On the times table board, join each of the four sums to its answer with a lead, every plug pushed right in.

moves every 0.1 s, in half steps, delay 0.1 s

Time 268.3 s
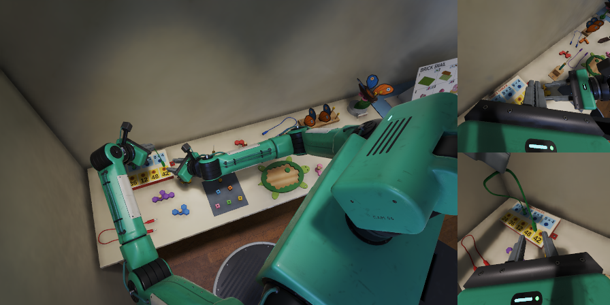C558 R460739382427559535544500590035e585708395 L445711385538567563586500448001e463698270

R527488491 L534514480
R509496498500498500500 L523510487
L512504492
R500498500
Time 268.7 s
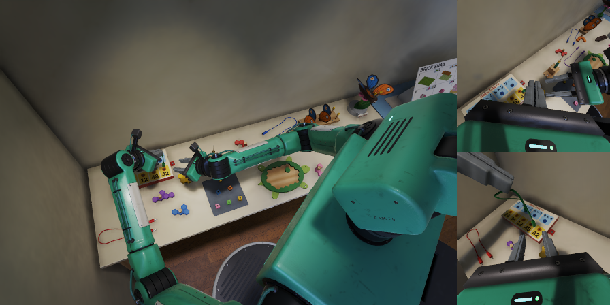C558 R465737381426559533541500591035e592706399 L451714382539567563585500448001e466704266

hold
hold
hold
hold
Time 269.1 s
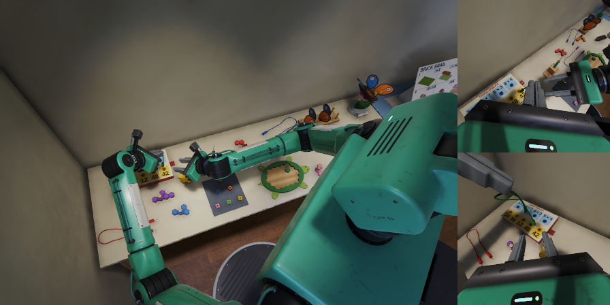C558 R465737381426559533541500591035e592706399 L452714382539567563585500448001e467704265

hold
hold
hold
hold
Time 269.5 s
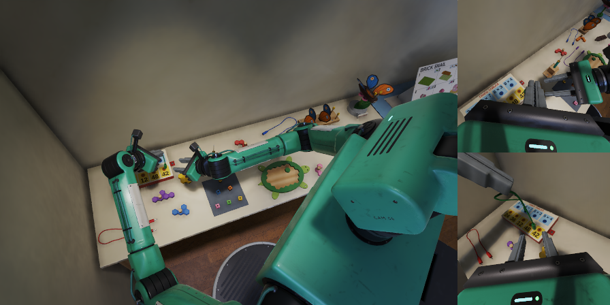C558 R465737381426559533541500591035e592706399 L452714382539567563585500448001e467704265

hold
hold
hold
hold
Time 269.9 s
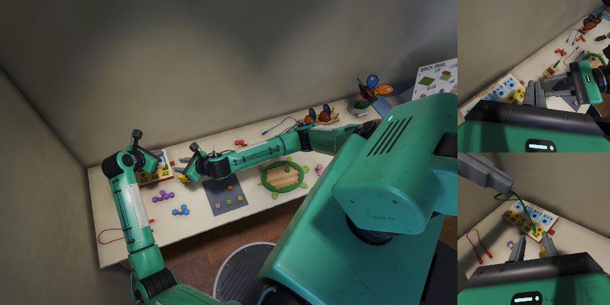C558 R465737381426559533541500591035e592706399 L452714382539567563585500448001e467704265

hold
hold
hold
hold
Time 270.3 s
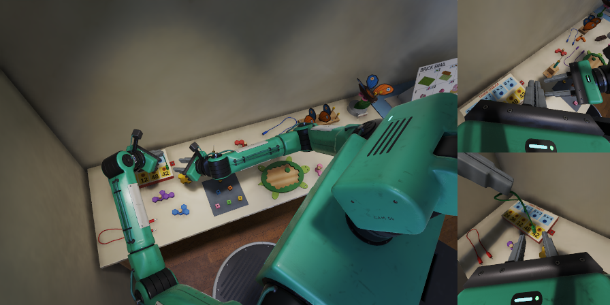C558 R465737381426559533541500591035e592706399 L452714382539567563585500448001e467704265

hold
hold
R493508501500500500495
R483520505
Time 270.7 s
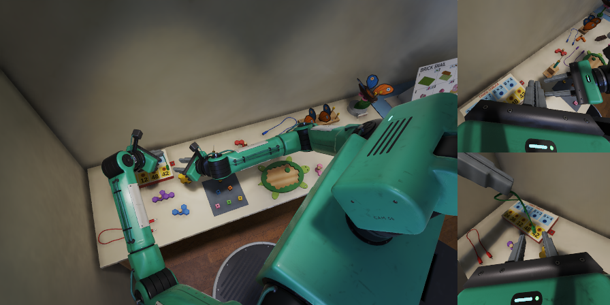C558 R465737381426559533541500591035e592706399 L452714382539567563585500448001e467704265

R471532510500500497500
R463538512
R464538514
R467534511
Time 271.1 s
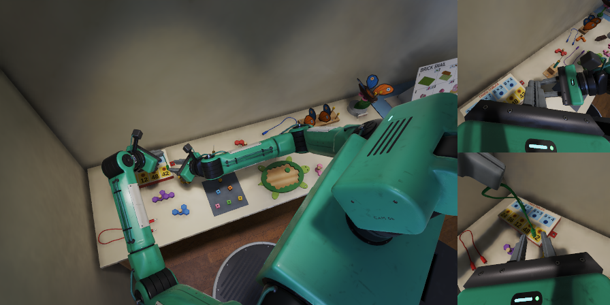C558 R459744383427560533541500591030e587707397 L452714382539567563585500448001e467704265

R471528513
R474522510
R480516507
R486510505
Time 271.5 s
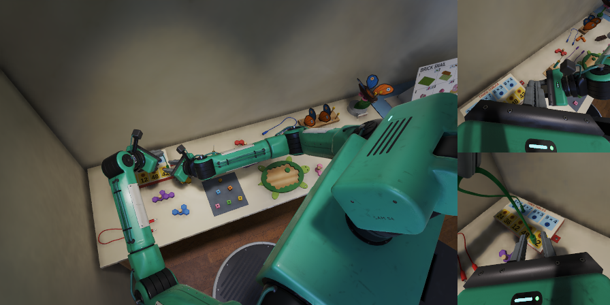C558 R452750386427560533541500591030e582707395 L452714382539567563585500448001e467704265

hold
hold
R501498499
R501498499500500500470
hold
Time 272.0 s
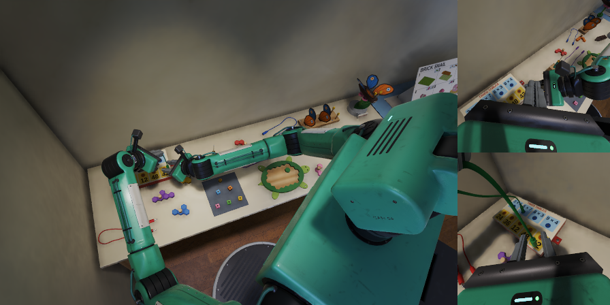C558 R451751387427560533541500591030e580707395 L452714382539567563585500448001e467704265

hold
hold
hold
hold
L501498499500500500521
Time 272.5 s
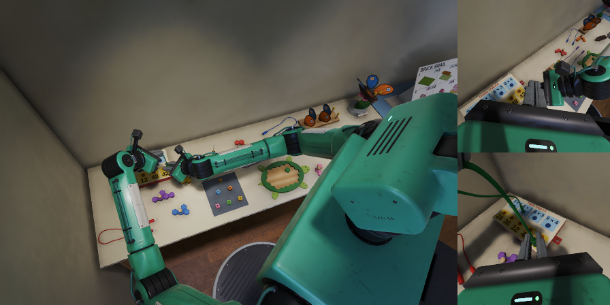C558 R451751387427560533541500591011e580707395 L452714382539567563585500448001e467704265

hold
hold
hold
R498502504 L500488494
R494508517 L495474486
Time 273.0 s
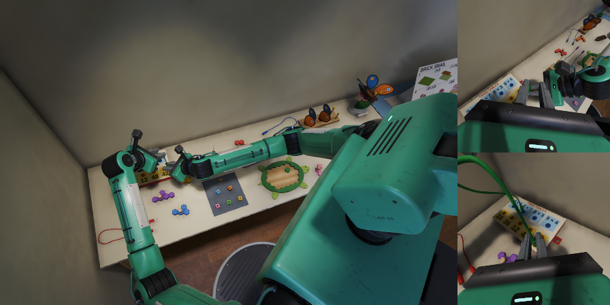C558 R451751387427560533541500591011e580707395 L452714382539567563585500448022e467704265

R490516525501500501500 L484458474
R489526526e492504491 L472446458
R492530518500500503500 L459446443
R497526508 L447454429
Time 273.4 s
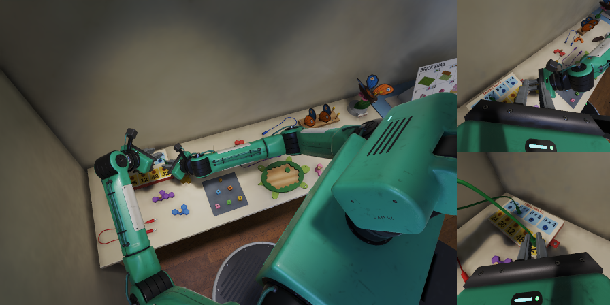C558 R449755391427559533541500591011e579707394 L448707377539567563585500448022e464703262

R500514500 L450468432
L457478444
R501500499 L473486465e483490478
Le489492488
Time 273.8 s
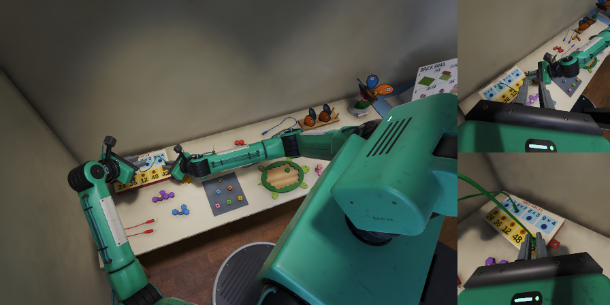C558 R448759392426559533541500591011e579708393 L438700364539567563585500448022e458700254

L500498497500500500500
hold
hold
R484500506
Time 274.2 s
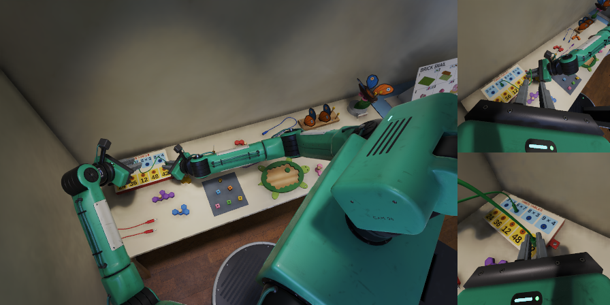C558 R448759393426559533541500591011e579708393 L436699362539567563585500448022e457700252

R468504513
R473506511 L501498499
R490510504
R503508500
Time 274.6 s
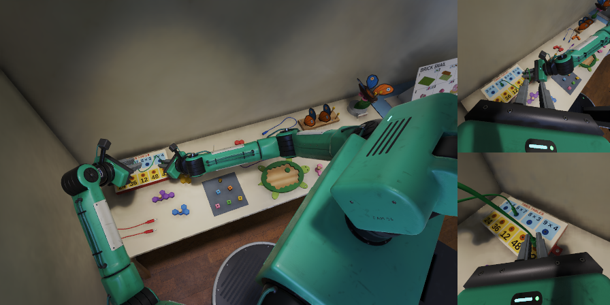C558 R443761395426559533541500591011e574707392 L436699362539567563585500448022e457700252

R504508499
R503508500
R501510499
R501510499
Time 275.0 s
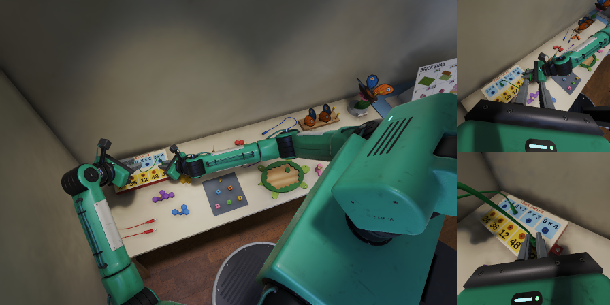C558 R444763395426559533541500591011e574708391 L436699362539567563585500448022e457700252

R501510499
R503508500
hold
hold
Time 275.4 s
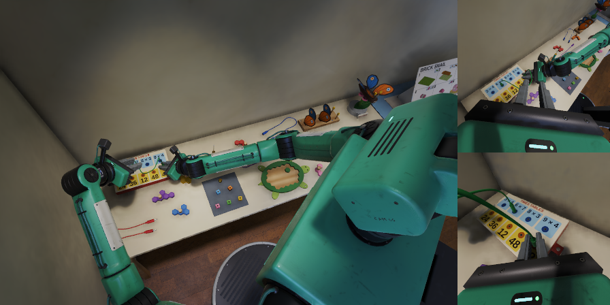C558 R444764395426558533541500591011e573708390 L436699362539567563585500448022e457700252

hold
R503508500501500499500
R504516502
R507524502
R510530505
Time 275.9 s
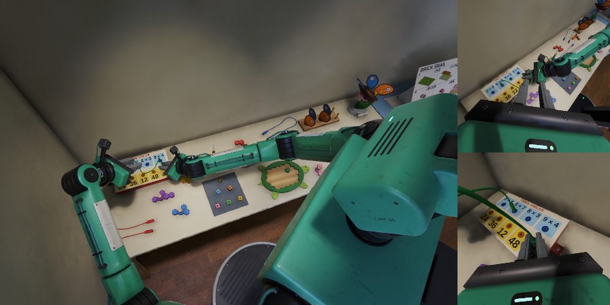C558 R443765395426558533541500591011e573709390 L437699362539567563585500448022e457700252

R510530505
hold
hold
hold
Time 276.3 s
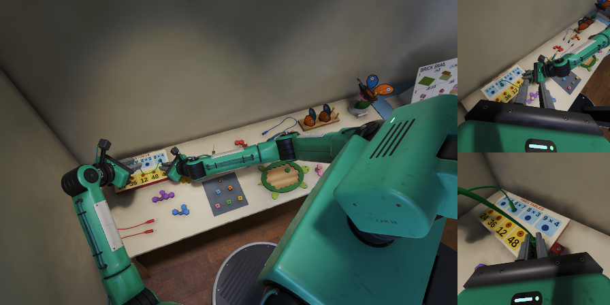C558 R444766394425557533540500591011e573709389 L437699362539567564585500448022e457700252

Le508506512
Le527518530
Le543526545
L503498503e547526552
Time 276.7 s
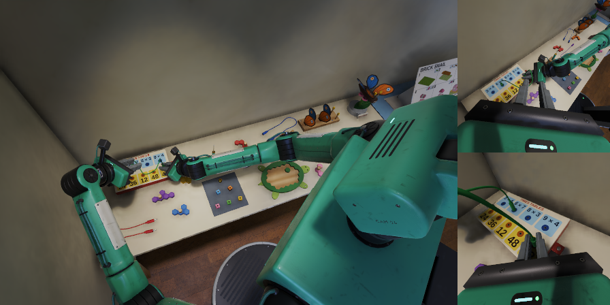C558 R444766394425557533540500591011e573709389 L436699362539567564585500448022e459701255

Le548522553
Le537514544
hold
hold
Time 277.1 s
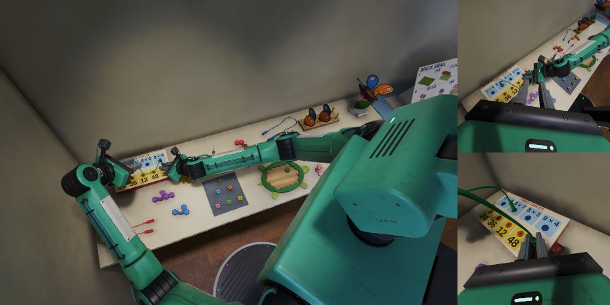C558 R444766394425557533540500591011e573709389 L436699362539567564586500448022e469706265

L500500500
hold
hold
R507514502
R504506502500502494513
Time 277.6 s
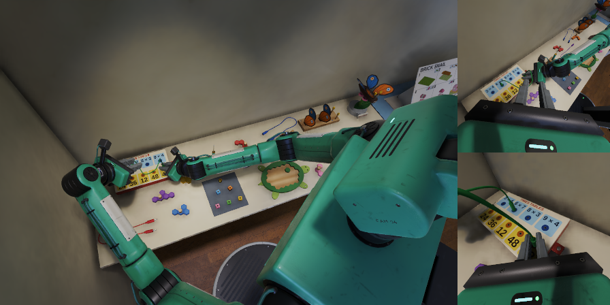C558 R444766394425557533540500591011e573709389 L436699362539567564586500448022e469706265

R504504502
hold
hold
R504494496 L503496494500500500513
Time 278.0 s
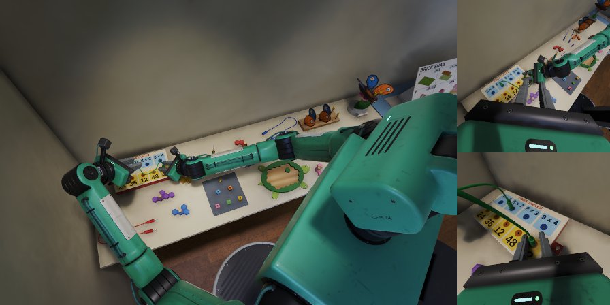C558 R444767395426559534541499591024e573709390 L436699362539567563586500448022e469706265

R509490495 L498496489500496500500
R515484492 L493496480503488500500
R522476486 L489494467503482500500
R527470479500498500500 L485490454503476500500
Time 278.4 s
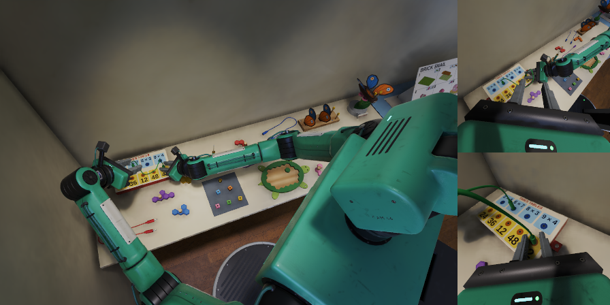C558 R446765394427559534541499591024e575709390 L435699359535566566588500453035e470707263

R515474462500494500500 L477486442503470500500
R496482445500492500500 L474486432503464500500
R473492419500488497500 L471486426503462500500
R457496404499484496500 L471486426503462500500
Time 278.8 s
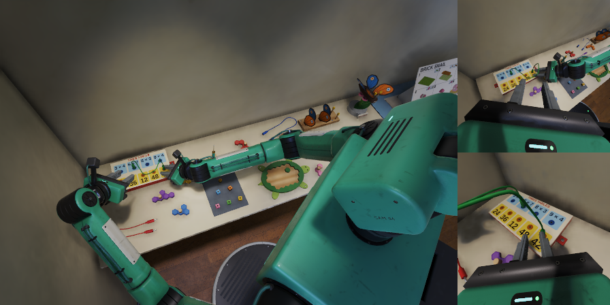C558 R447760385425559530537499593024e577709391 L430696347519565574597501475035e474713254

R451500398497480494500e441502464 L470486428504462502500
R453500400499480496500e441500462 L471486426504462502500
R456500397499480496500e438496462 L473484425504462499500
R453498397499482496500 L473484425504462499500
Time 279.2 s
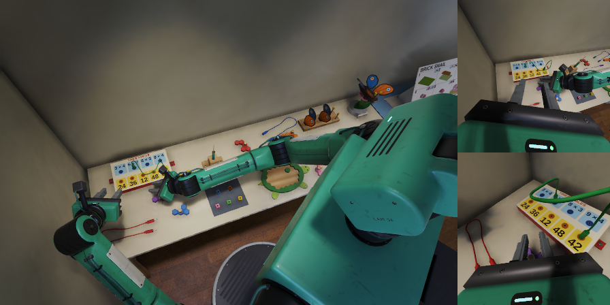C558 R437761364424562520524499597024e567710385 L424693331497563578600502502035e480718244

R454502399499482496500 L471486426503462500500
R453500397499482496500 L470486425503462500500
R454500399499480496500 L471484424503462500500
R455500400497480494500 L473486425503462500500
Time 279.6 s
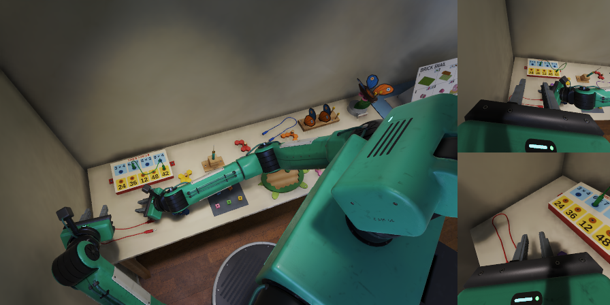C558 R426761342424565509511499599024e553708376 L417690315476561576596501529035e486721238

R466498420499486496500 L476486435503466500500
R476498444499490499500 L481488447501472501500e524510511
R490498471499494499500 L488490460501480501500e521508527
R499498493 L494494473501486501500e517506528
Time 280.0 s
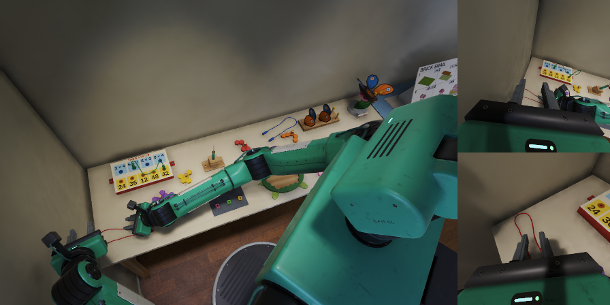C558 R419761327425567501501500600024e542704367 L412688302459559570586500550035e492723236

L499496487500492500500
hold
hold
hold
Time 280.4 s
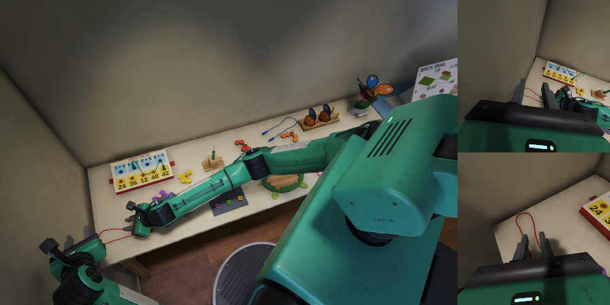C558 R419761327426567501501500600024e542704367 L411688299456559568584500555035e494724239

R503498500
hold
R504498502 L503496503
L504496504
R504498502
hold
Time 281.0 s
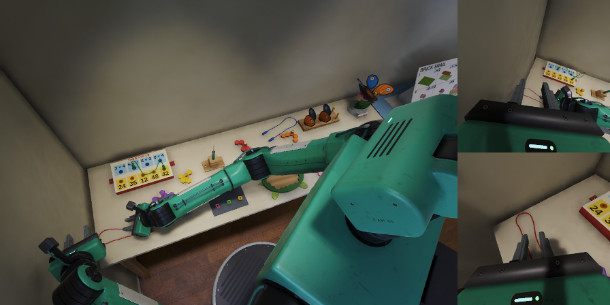C558 R419761327426567501501500600024e542704367 L411687300456559568584500554035e494724239

hold
hold
R490506501
R477514502
R463522501
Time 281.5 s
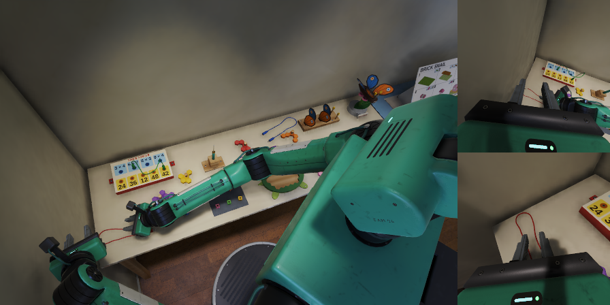C558 R419762327426567501501500600024e541704366 L411687300456559568584500554035e494724239

R456528502500502500500
R460532501
R472532499
R484528501
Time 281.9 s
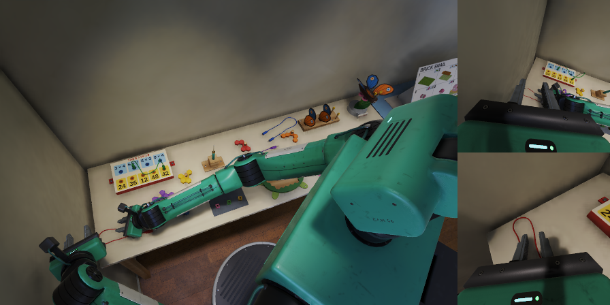C558 R410768327426567501502500600024e533700357 L411688300456559568584500554035e494724239

R496522501
R501516501
R503508500 L503498500
R503502500
